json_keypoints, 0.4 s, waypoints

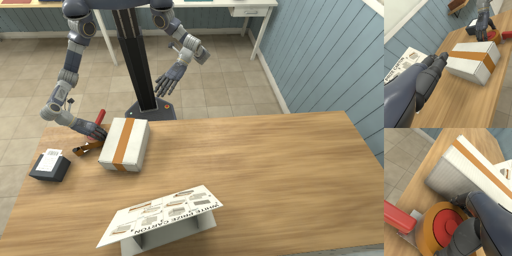R 517 -284 850, 0 0 -100, 33 95 0, 96, tips 16 -13 122, 22 107 124, 3 103 125, -13 99 121, -28 97 106. L 470 160 1052, 14 -17 -98, -60 77 -22, 27, tips 55 -104 74, 27 -143 97, 5 -150 106, -18 -145 98, -40 -124 84. Base. Camera 1156 67 1745, -52 17 -84, 26 97 3
{"right": {"points": [516.9, -284.3, 969.7, 498.0, -339.3, 849.8, 536.0, -229.7, 849.6], "thumb": [15.9, -13.5, 122.3], "index": [21.6, 106.7, 123.8], "middle": [3.4, 103.4, 125.3], "ring": [-13.1, 99.4, 121.4], "little": [-28.1, 97.3, 106.0]}, "left": {"points": [453.8, 180.6, 1169.5, 456.1, 177.9, 1047.2, 484.4, 141.4, 1057.7], "thumb": [55.3, -104.1, 74.1], "index": [26.8, -143.0, 96.8], "middle": [4.6, -149.9, 106.5], "ring": [-17.8, -144.7, 97.7], "little": [-40.4, -124.2, 83.9]}, "base": [0.0, 0.0, 0.000]}

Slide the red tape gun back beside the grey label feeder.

{"right": {"points": [515.0, -283.7, 971.5, 497.4, -335.4, 851.6, 533.1, -232.6, 851.4], "thumb": [12.5, 26.0, 125.3], "index": [19.5, 83.3, 128.9], "middle": [4.4, 86.5, 125.8], "ring": [-10.6, 89.9, 122.4], "little": [-28.2, 97.1, 106.1]}, "left": {"points": [452.4, 181.6, 1169.9, 454.6, 178.9, 1047.6, 483.0, 142.4, 1058.1], "thumb": [55.4, -104.1, 74.0], "index": [26.9, -142.5, 97.6], "middle": [4.6, -153.2, 102.2], "ring": [-17.8, -144.3, 97.7], "little": [-40.4, -124.4, 83.9]}, "base": [9.1, -2.9, 0.000]}
